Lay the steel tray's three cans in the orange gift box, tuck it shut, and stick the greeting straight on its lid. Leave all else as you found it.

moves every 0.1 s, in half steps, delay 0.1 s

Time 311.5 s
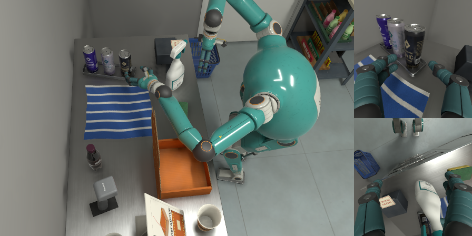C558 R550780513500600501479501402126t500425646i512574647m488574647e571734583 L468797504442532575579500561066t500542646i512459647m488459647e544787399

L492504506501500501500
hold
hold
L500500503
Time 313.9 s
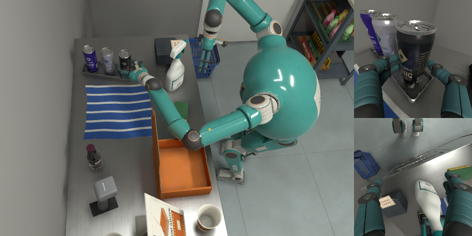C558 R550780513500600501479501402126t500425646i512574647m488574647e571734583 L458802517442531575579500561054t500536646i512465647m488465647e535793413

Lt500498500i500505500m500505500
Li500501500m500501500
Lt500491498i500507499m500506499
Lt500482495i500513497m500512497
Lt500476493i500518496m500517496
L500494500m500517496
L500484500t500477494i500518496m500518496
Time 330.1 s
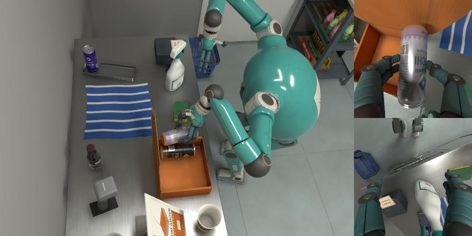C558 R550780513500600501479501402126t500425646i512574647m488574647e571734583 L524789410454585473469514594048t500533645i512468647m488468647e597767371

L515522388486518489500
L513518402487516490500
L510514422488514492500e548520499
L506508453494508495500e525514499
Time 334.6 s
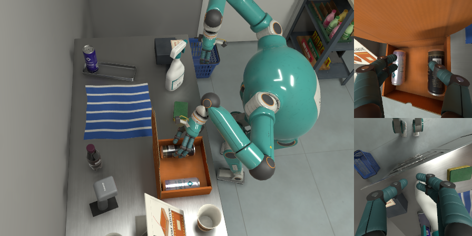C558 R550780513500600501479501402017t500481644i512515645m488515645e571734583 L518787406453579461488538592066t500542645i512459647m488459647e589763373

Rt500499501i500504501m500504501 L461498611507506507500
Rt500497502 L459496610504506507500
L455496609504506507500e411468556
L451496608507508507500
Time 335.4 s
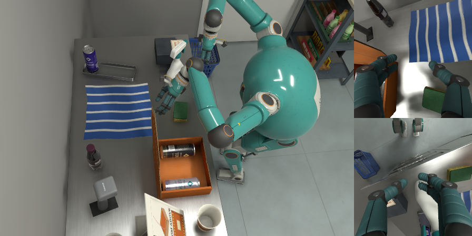C558 R550780513500600501479501402021t500480645i512519646m488519646e571734583 L496784453442577473494529595066t500542645i512459647m488459647e552752399

L433494594507512507500e451490569
L426494590507512507500e458492568
L420496584509516508500e464500562
L417500579510518510500
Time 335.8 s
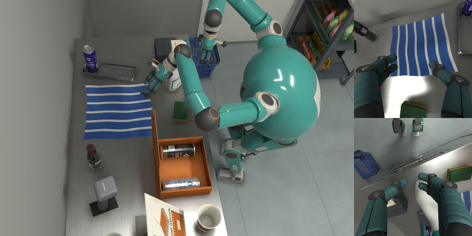C558 R550780513500600501479501402021t500480645i512519646m488519646e571734583 L480782473436575483502524597066t500542645i512459647m488459647e542750415

L411504570512522511500
L408510565515524514500
L408522562519526518500
L411530559520526522500
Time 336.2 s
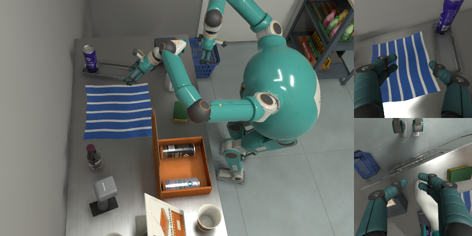C558 R550780513500600501479501402021t500480645i512519646m488519646e571734583 L460784489428569502517514598066t500542645i512459647m488459647e536756423

L414536559521524528500
L418540563522524532500
L421540569524520533500e478552526
L424534569524516533500
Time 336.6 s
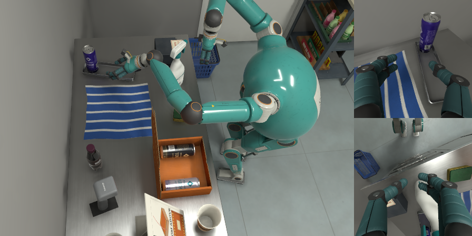C558 R550780513500600501479501402021t500480645i512519646m488519646e571734583 L441792504417551524530504595066t500542645i512459647m488459647e531767429

L434528564518514531500
L446524551513510524500
L468512531509506517500
L486504512
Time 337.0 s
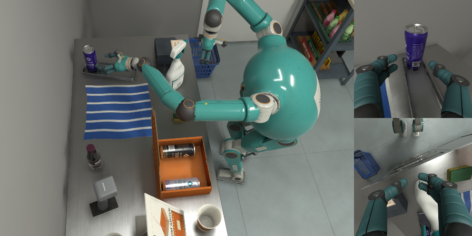C558 R550780513500600501479501402021t500480645i512519646m488519646e571734583 L430796516412533535537500593066t500542645i512459647m488459647e528777438

hold
L499498499501500501500
hold
hold
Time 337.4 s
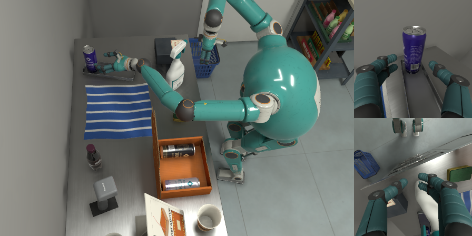C558 R550780513500600501479501402021t500480645i512519646m488519646e571734583 L429796516412531536537500593066t500542645i512459647m488459647e527778438

L494502500
L487504502
L478510506
L471512511
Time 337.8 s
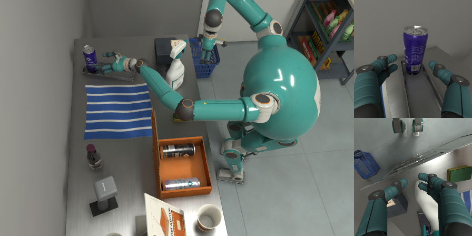C558 R550780513500600501479501402021t500480645i512519646m488519646e571734583 L426797517412531536537500593066t500542645i512459647m488459647e527779441

L465514514
L462516517
L466514515
L473510511
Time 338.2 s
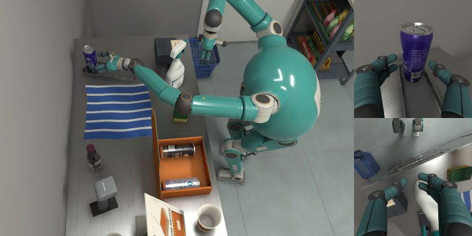C558 R550780513500600501479501402021t500480645i512519646m488519646e571734583 L418800520412531536538500593066t500542645i512459647m488459647e527781451

L485506505
L493504502
hold
hold
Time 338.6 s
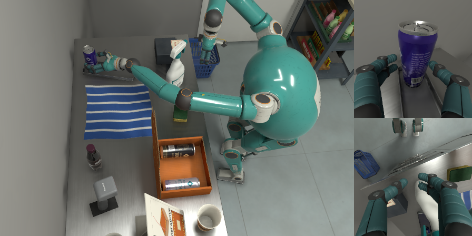C558 R550780513500600501479501402021t500480645i512519646m488519646e571734583 L416800521412530536538500593066t500542645i512459647m488459647e527782455

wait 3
Lt500495500i500505500m500505500
hold
Lt500495500i500505500m500505500
Lt500499500i500505500m500505500
Lt500501500i500505500m500505500
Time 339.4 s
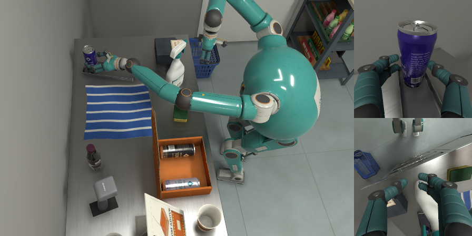C558 R550780513500600501479501402021t500480645i512519646m488519646e571734583 L416800521412530536537500593058t500538646i512464647m488464647e527782455

Lt500501500i500505500m500505500
Li500505500m500505500
Li500505500m500505500
Li500501500m500505500
Lt500495499i500503499m500503499
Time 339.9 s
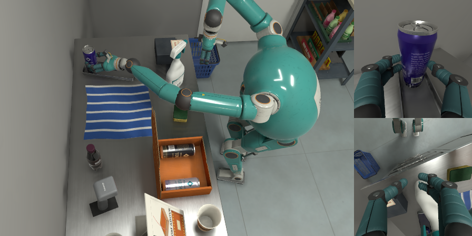C558 R550780513500600501479501402021t500480645i512519646m488519646e571734583 L416800521412531536537500593053t500540646i512470647m488471647e527782455

Lt500485498i500509498m500508498
Lt500477495i500515496m500514496
L500494500t500477495i500516496m500516496
L500486500t500477494i500518495m500518495
L500468500501500499500
L503448497503498497500
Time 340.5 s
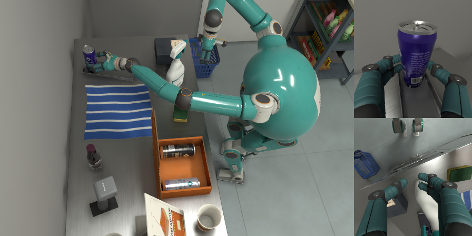C558 R550780513500600501479501402021t500480645i512519646m488519646e571734583 L416799521412531536537500593049t500537645i512470646m488471646e527780455

L512436490510492493500
L526434481521482484500
L537438469533472476500
L547444462542466471500
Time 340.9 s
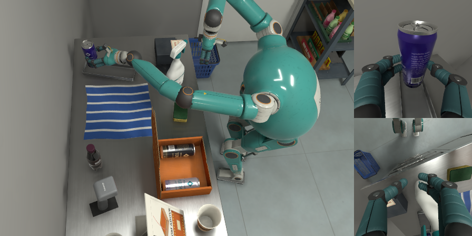C558 R550780513500600501479501402021t500480645i512519646m488519646e571734583 L420786518412535531528486595049t500536645i512470646m488471646e527772449

L552452456546460469500e509466453
L557462455549456472500e509468456
L560470454549454475500e509476459
L561472456549454477500e509480462
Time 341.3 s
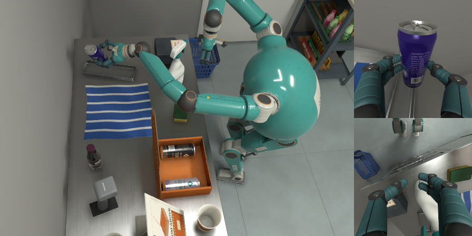C558 R550780513500600501479501402021t500480645i512519646m488519646e571734583 L432778508413546519492451587049t500536645i512470646m488471646e529766439

L565482457547452479500
L571482457549452480500
L575484455549452483500
L578486455546450486500
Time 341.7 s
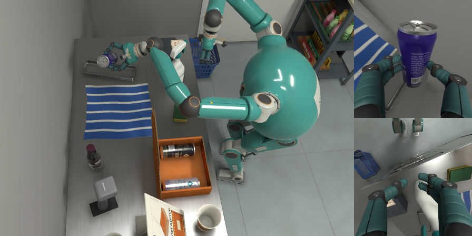C558 R550780513500600501479501402021t500480645i512519646m488519646e571734583 L447774498416555507458428555049t500536645i512470646m488471646e531763430

L582488457543450486500
L586490455543452486500
L588492451545452487500e516492460
L588492448544452489500e519492457
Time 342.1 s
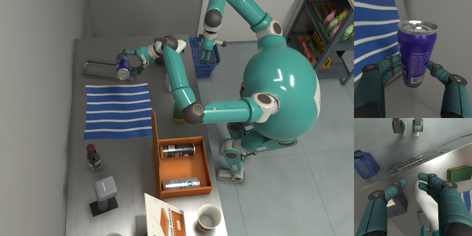C558 R550780513500600501479501402021t500480645i512519646m488519646e571734583 L466772488422562497438422509049t500536645i512470646m488471646e534762422

L588492445541452489500e520494456
L587496439541454489500e528486450
L584498434538454489500e539474441
L583500430538454489500e550468435
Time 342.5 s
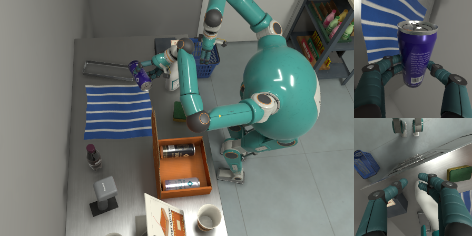C558 R550780513500600501479501402021t500480645i512519646m488519646e571734583 L485772475428569492438431463049t500536645i512470646m488471646e541759410

L580504424536454488500e556476432
L574510419534456488500
L568512413532458486500
L564516409531460488500
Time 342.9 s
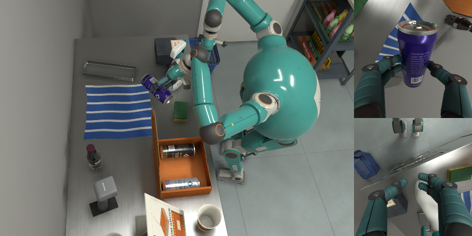C558 R550780513500600501479501402021t500480645i512519646m488519646e571734583 L502773458438577489451450428049t500536645i512470646m488471646e554756395

L557518408528460488500
L551522405526462487500
L544524404524466487500
L538526401521466487500
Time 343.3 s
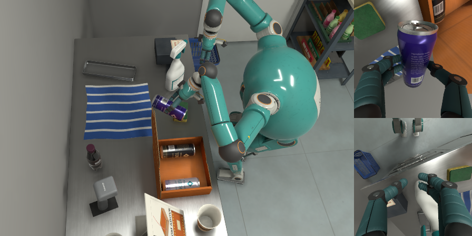C558 R550780513500600501479501402021t500480645i512519646m488519646e571734583 L515779437449585490472472408049t500536645i512470646m488471646e575758379

L534528400519468488500
L528532397517470488500
L525534395517470488500
L521536393515470487500e583506488
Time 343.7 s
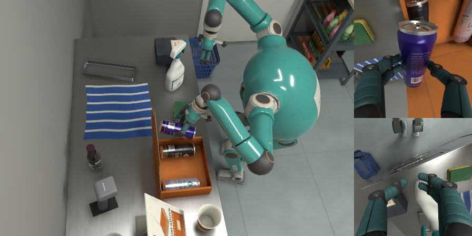C558 R550780513500600501479501402021t500480645i512519646m488519646e571734583 L522786415459591492493488401049t500536645i512470646m488471646e600758373

L517534398514474488500e563508494
L513530413512478490500e547506497
L511522439508484491500
L505510469504492496500
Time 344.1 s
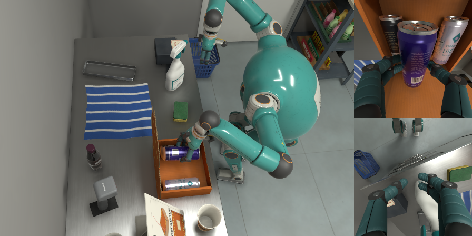C558 R550780513500600501479501402021t500480645i512519646m488519646e571734583 L526794395468595496511499401049t500536645i512470646m488471646e610760372

L501502490
L501498499
L500498500497498500500
hold
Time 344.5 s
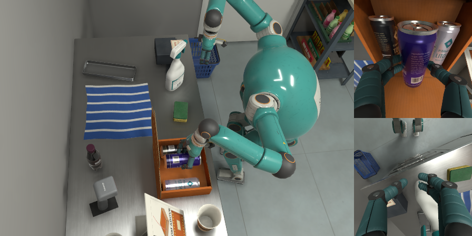C558 R550780513500600501479501402021t500480645i512519646m488519646e571734583 L526795392469595496513500401049t500536645i512470646m488471646e611759372

L501498501500500500500
L501502501
L500510500
L500524497
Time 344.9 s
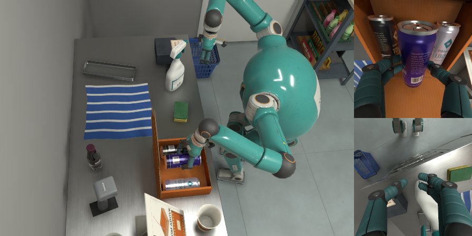C558 R550780513500600501479501402021t500480645i512519646m488519646e571734583 L526796393469595496514500401049t500536645i512470646m488471646e611759372

L500540494
L498548493
L497550494e504506498
L497544497
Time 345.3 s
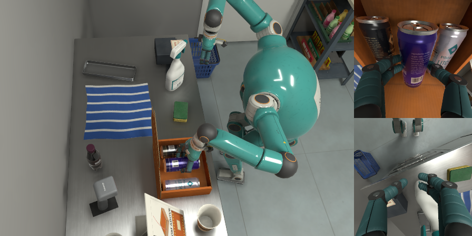C558 R550780513500600501479501402021t500480645i512519646m488519646e571734583 L525805391470595496514500401049t500536645i512470646m488471646e613760372

L497532500
L500520500
hold
L500500500
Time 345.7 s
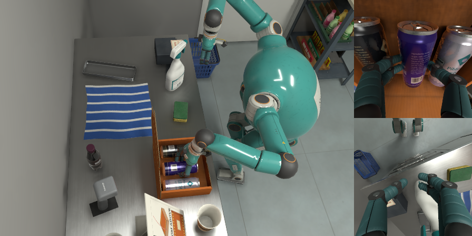C558 R550780513500600501479501402021t500480645i512519646m488519646e571734583 L525812391470595496514500401049t500536645i512470646m488471646e613760372

hold
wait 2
L500502500t500488498i500509498m500509498
L500506500t500500501i500501500m500501500
Lt500501500i500499500m500499500
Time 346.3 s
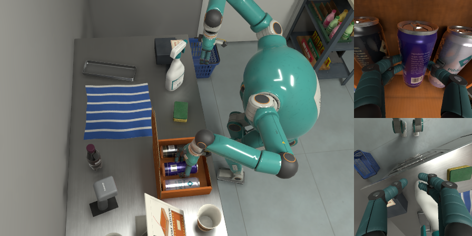C558 R550780513500600501479501402021t500480645i512519646m488519646e571734583 L525812391469595496514500401049t500537645i512470646m488471647e613760372

L501502501t500502500i500497500m500497500
Lt500503499i500496500m500496500
L501498499m500496500
L501482499
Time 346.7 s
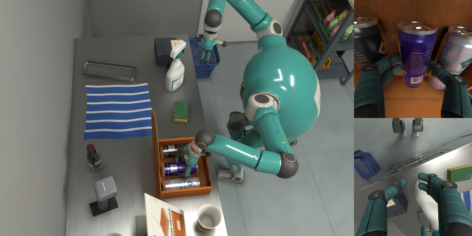C558 R550780513500600501479501402021t500480645i512519646m488519646e571734583 L525813391469595496514500401056t500540645i512467647m488467647e613760372

L500464500t500498500m500499500
L504438501i500498500m500499500
L510418504i500496500m500496500e493504499
L516410509501504501500e494506497
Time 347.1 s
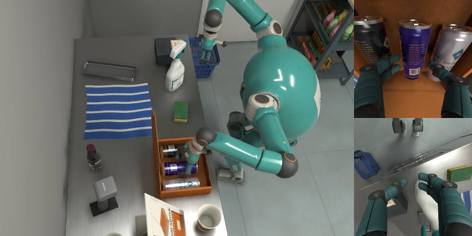C558 R550780513500600501479501402021t500480645i512519646m488519646e571734583 L526802391469595496514500401057t500539645i512465647m488465647e613760372

L520414519504510501500e496504499
L518420539510524507500m500499500e496506499
L510428562516538512500e493512496
L501438581520548516500e489512495
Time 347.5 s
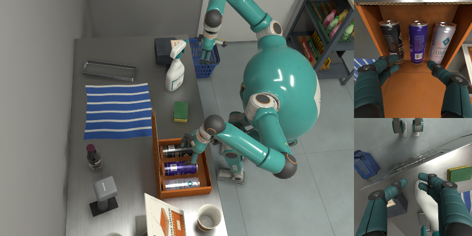C558 R550780513500600501479501402021t500480645i512519646m488519646e571734583 L529784398465594505500506400060t500539645i512462647m488462647e612761372

L496448592522554521500e483514495
L491454596523554525500e479514496
L487458598523552525500e476512496
L485462601523550528500e472510498
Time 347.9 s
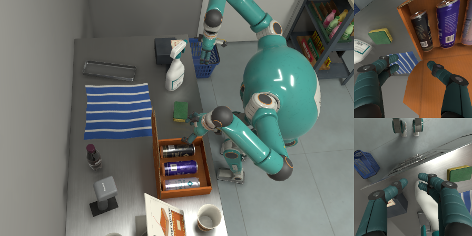C558 R550780513500600501479501402021t500480645i512519646m488519646e571734583 L528772419458584535460517410060t500539645i512462647m488462647e607764371

L485464601523548528500e470506499
L487470587521542525500e472504501
L489476570516532521500e475504501
L493486543510520512500
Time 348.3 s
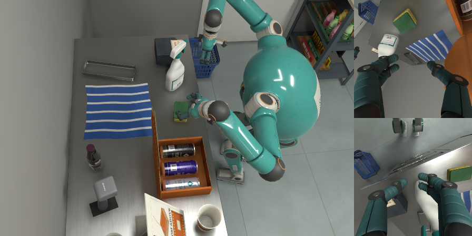C558 R550780513500600501479501402021t500480645i512519646m488519646e571734583 L525764439459568561429519432060t500539645i512462647m488462647e600765371

L495494520504510507500
hold
hold
hold
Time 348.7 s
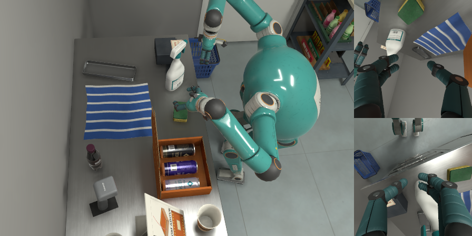C558 R550780513500600501479501402021t500480645i512519646m488519646e571734583 L524763444461564566424517438060t500539645i512462647m488462647e599765371

hold
L500500500 B500503501
B499506503
B498510505
B498513506
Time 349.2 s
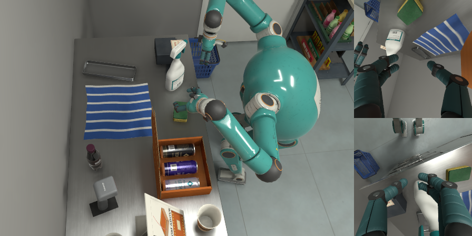C558 R550780510500600501479501402021t500480645i512519646m488519646e570734580 L525763441460564565424517437060t500539645i512462647m488462647e600765368

B497515508
B497518509
B497521510
B496524512
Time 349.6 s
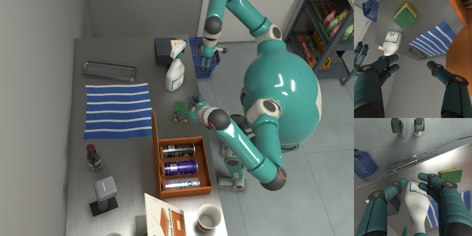C558 R549780500500600501482501402021t500480645i512519646m488519646e568734571 L526763430458564564426517435060t500539645i512462647m488462647e603765359

B495526513
B495528514
B495530515
B494532516
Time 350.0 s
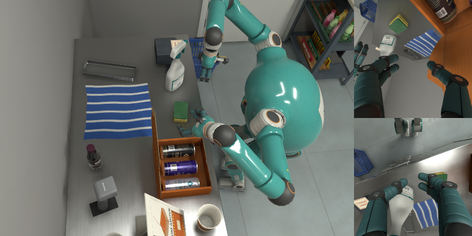C558 R549780483500600501486501401021t500480645i512519646m488519646e564734555 L529763412455564562429517432060t500539645i512462647m488462647e609765345

B494534517
B494536518
B494537518
B493537518
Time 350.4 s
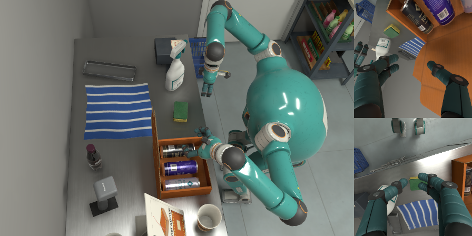C558 R550780462500600501492501400021t500480645i512519646m488519646e561734535 L533763390452564560433517428060t500539645i512462647m488462647e617765328

B493538519
B493538519
B493539519
B493539519
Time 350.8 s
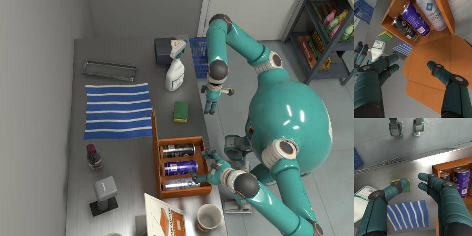C558 R552780440500600501498501400021t500480645i512519646m488519646e559734513 L539763367449564557437517424060t500539645i512462647m488462647e627765309

B493538519
B493537519
B493537519
B494536518
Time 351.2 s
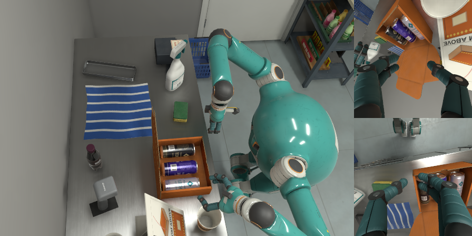C558 R555780418500600501503501400021t500480645i512519646m488519646e558734491 L547763344446564554442517421060t500539645i512462647m488462647e638765292

B494535517
B494533516
B495531515
B495529514
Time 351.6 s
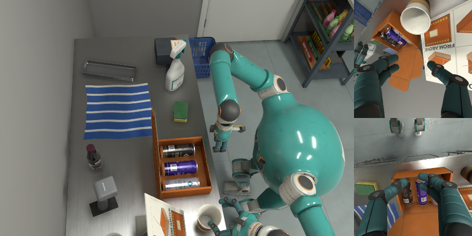C558 R559780398500600501508501400021t500480645i512519646m488519646e558734472 L554763324443564551446517418060t500539645i512462647m488462647e647765277

B495527514
B496524512
B496521511
B497519509
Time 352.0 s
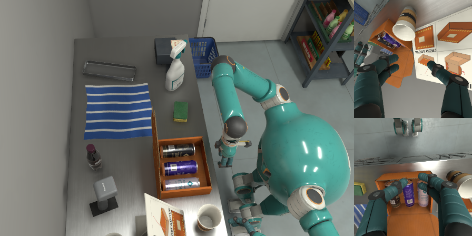C558 R562780384500600501512501401021t500480645i512519646m488519646e559734457 L561763310441564549449517416060t500539645i512462647m488462647e656765266

B497517508
B498514507
B498510505
B499507504
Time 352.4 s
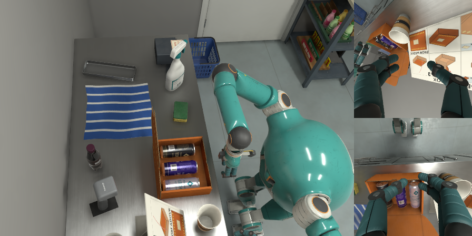C558 R565780376500600501514501401021t500480645i512519646m488519646e559734449 L565763302440564548451517415060t500539645i512462647m488462647e660765260

B500504502
hold
hold
hold
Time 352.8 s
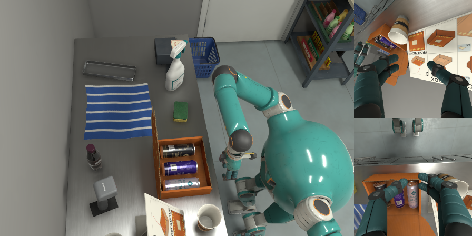C558 R565780375500600501515501401021t500480645i512519646m488519646e559734448 L565763301440564548451517415060t500539645i512462647m488462647e661765259

hold
hold
hold
hold
R490494510497508497500 L487494507500504500500t500498500i500502500m500502500
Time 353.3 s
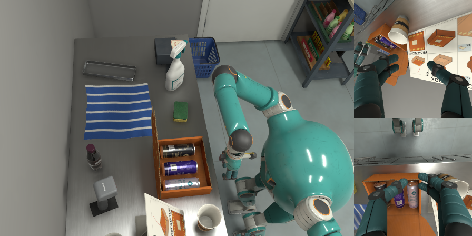C558 R565780375500600501515501401021t500480645i512519646m488519646e559734448 L565763301440564547451517415060t500539645i512462647m488462647e661765259

R475486523494518495500 L472488518501510499500t500489500i500511500m500511500
R455474542491532492500 L449480534503516497500t500488500i500512500m500512500
R438464557487544488500 L429472546504522498500t500488500i500512500m500512500
R430460566484552485500 L418468552504528498500t500492500i500508500m500508500
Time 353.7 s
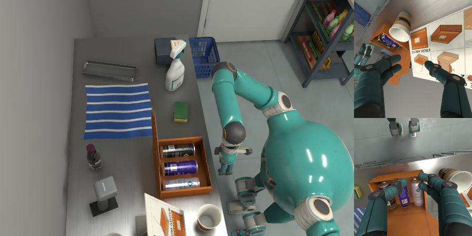C558 R558776381504600495496495400021t500480645i512519646m488519646e559735459 L557759306445564554443519420041t500529645i512471647m488472647e646760258

R427460569481554485500e511508579 L415468555504530498500t500495499i500504499m500505499
R426460570481556485500e515506575 L418468555506530500500t500498500i500503500m500503500
R428460570483556484500e515510566 L421470555507532501500t500497499i500503499m500503499
R428464570483556484500e514514558 L424474555510536507500t500489497i500509498m500508498
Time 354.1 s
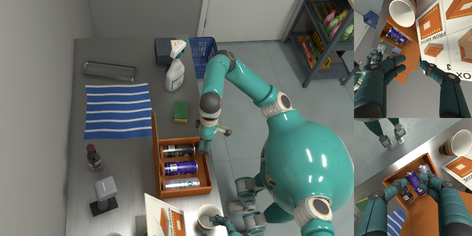C558 R542767396511597478455485412021t500480645i512519646m488519646e561737475 L539751318460563567427522436028t500523645i512477646m488478646e620754263

R427468571483556484500e514514552 L425480553512536511500t500500501i500501500m500501500
R426468573480554484500e514514546 L428480556516538521500t500494499i500505499m500506499
R427468571478554482500e512512539 L430480560521538531500t500503502i500499501m500499501
R426474570478554482500 L428484564521532539500t500496499i500503500m500503500
